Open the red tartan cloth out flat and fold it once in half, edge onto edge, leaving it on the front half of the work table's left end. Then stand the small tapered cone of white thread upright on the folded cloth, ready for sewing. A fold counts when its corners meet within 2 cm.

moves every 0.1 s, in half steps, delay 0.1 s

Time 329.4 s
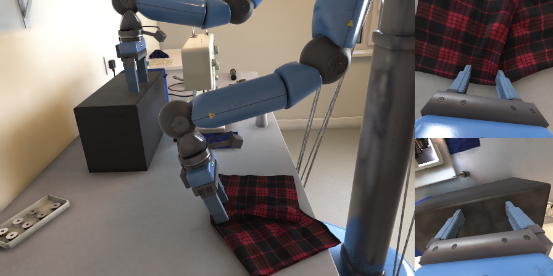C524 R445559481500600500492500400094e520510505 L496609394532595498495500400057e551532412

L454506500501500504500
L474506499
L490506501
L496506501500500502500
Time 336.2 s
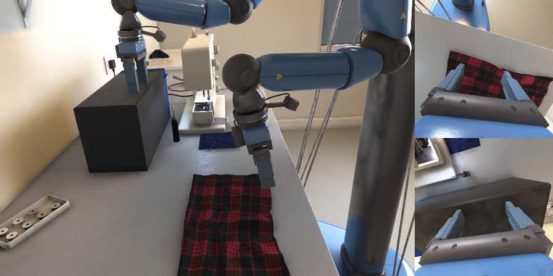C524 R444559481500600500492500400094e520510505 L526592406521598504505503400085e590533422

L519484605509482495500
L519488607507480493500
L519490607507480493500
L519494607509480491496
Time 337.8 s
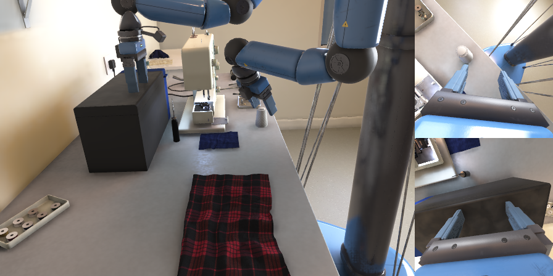C524 R444559481500600500492500400094e520510505 L541588499540585534558505419069e571535417

L513500590504486486500
L509500574503488488497
L508500551503492492500
L505500529500496496500
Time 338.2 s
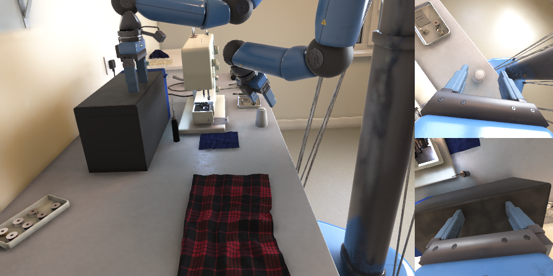C524 R444559481500600500492500400094e520510505 L543589518544580540566500425069e563534429

L502500514500498498500
L501500504
hold
hold
hold
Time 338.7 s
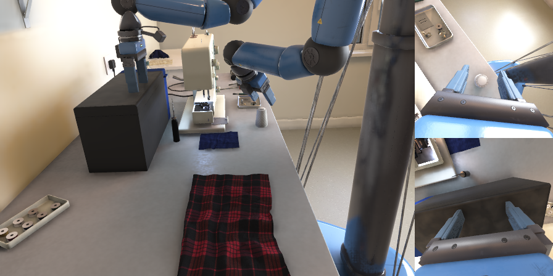C524 R444559481500600500492500400094e520510505 L544588519545580540567500426066e562533430

hold
L498510498
L499522496500500500497
L499538494
L497548494
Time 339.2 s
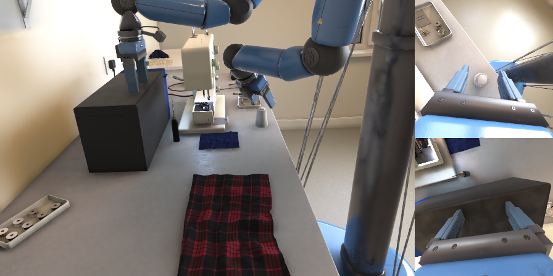C524 R444559481500600500492500400094e520510505 L544592519545580540567500426066e562533430

L497552496
L498552498
L500540500
L502526500
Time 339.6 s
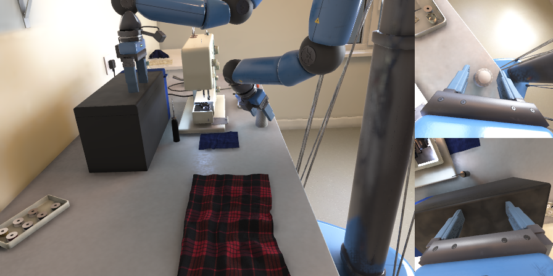C524 R444559481500600500492500400094e520510505 L543604518545580540567500426063e561533432

L502514500
hold
hold
hold
L500500500500500500497
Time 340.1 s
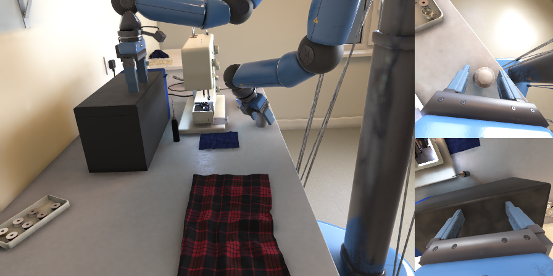C524 R444559481500600500492500400094e520510505 L543606518545580540567500426063e560533432

hold
hold
L500498500500498500497
hold
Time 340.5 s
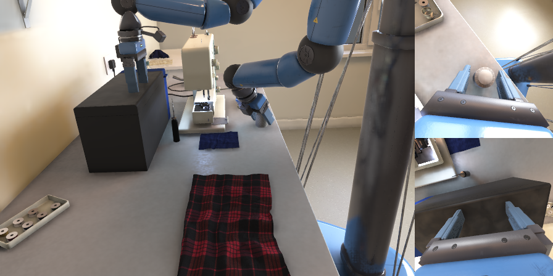C524 R444559481500600500492500400094e520510505 L543606518545580540567500426057e560533432

L500500498500500500497
hold
L500500500500500500497
hold
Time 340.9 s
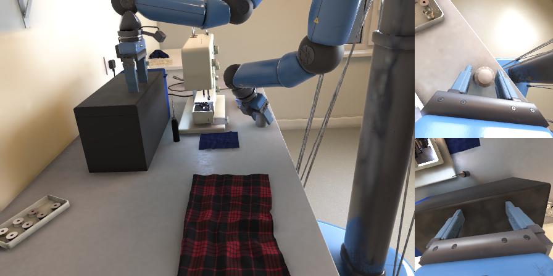C524 R444559481500600500492500400094e520510505 L543606518545580541567500426051e560533432

L500500500500500500497
hold
L500498500500500500497
hold
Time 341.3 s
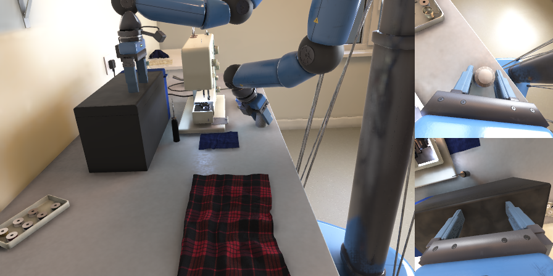C524 R444559481500600500492500400094e520510505 L543606518545580541567500426045e560533432

L502500500500500500497
hold
L502500500500500500497
hold
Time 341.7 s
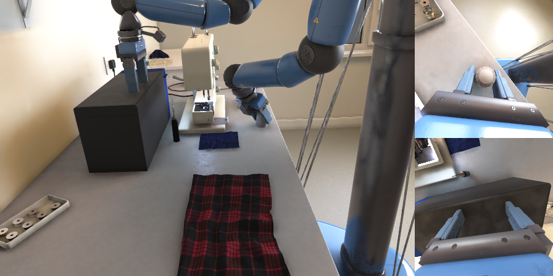C524 R444559481500600500492500400094e520510505 L543606518545580541567500426041e560533432

hold
L500496500500500500497
L500490500
L500480500
L500470500
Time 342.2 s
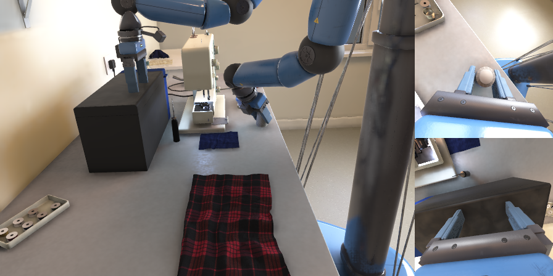C524 R444559481500600500492500400094e520510505 L543604518544580541567500426040e561533431

L500468500
L500476500
L500486500
hold
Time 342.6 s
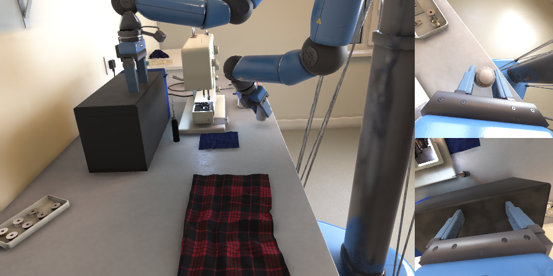C524 R444559481500600500492500400094e520510505 L543599518544580541567500426040e562533430

hold
hold
L497496492500498500500
L493496479500494500500
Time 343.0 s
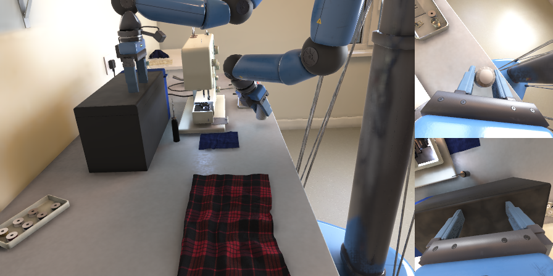C524 R444559481500600500492500400094e520510505 L543598518544580541568500426040e562533430

L487494460500490500500
L479492441500484500500
L473490422500480500500
L469490408500476500500
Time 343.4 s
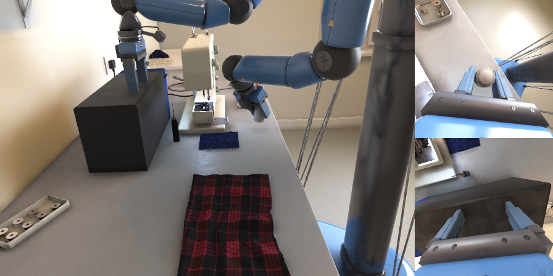C524 R444559481500600500492500400094e520510505 L538597505539580546576500435040e568535420

L466492403500474500500
L466494401500472500500
L464494401500472500500
L464496403500474500500
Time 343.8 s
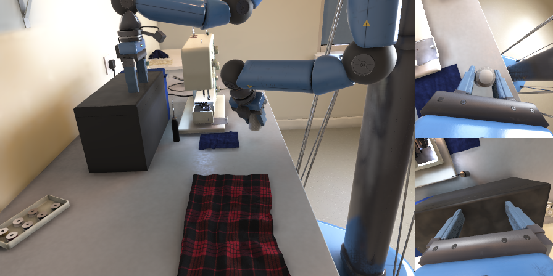C524 R444559481500600500492500400094e520510505 L531595483529579553588500452040e581534411

L464498401500474500500
L464500399498472500500
L464500399498472500500
L464500401498474502500
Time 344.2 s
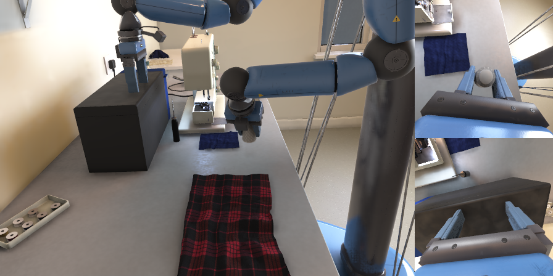C524 R444559481500600500492500400094e520510505 L523594460518579558596500471040e590533414

L464502401498474500500
L462502399498472500500
L460502396500472500500
L462502397500474500500
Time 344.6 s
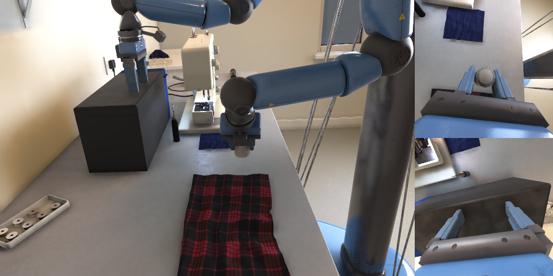C524 R444559481500600500492500400094e520510505 L516595441506579561599500490040e590533419

L462502399498474500500
L462502399498472500500
L460502396498472500500
L462504399498474500500
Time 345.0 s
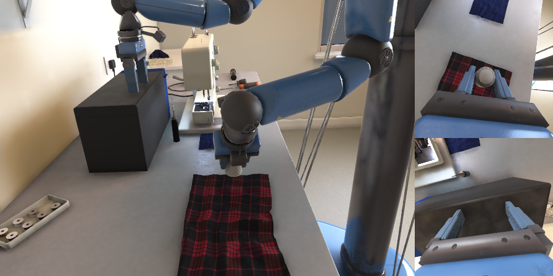C524 R444559481500600500492500400094e520510505 L507595416492579561599500513040e579534421

L468516415498478500500
L476528437498484500500
L486534466
L495534489
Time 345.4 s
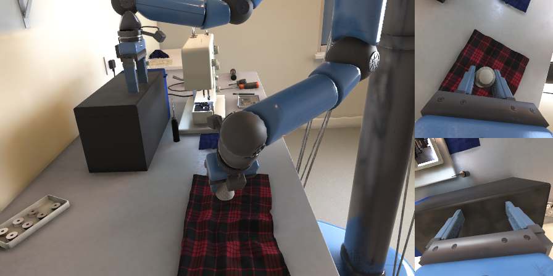C524 R444559481500600500492500400094e520510505 L502601402485579559597500525040e571535416

L500528498
L502520500500498500527
L500510500
L500502500
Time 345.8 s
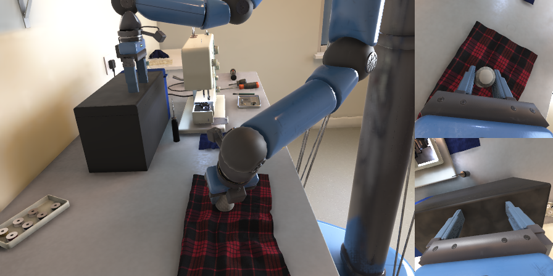C524 R444559481500600500492500400094e520510505 L502605402485579559597500526040e570535416

hold
hold
hold
hold
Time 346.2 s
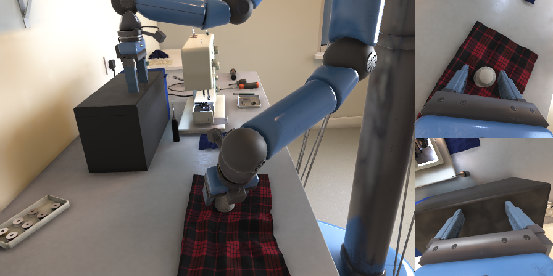C524 R444559481500600500492500400094e520510505 L502605402485580559597500526067e570535416

hold
L500490500500500502500
L500478500
L500460500498500504500
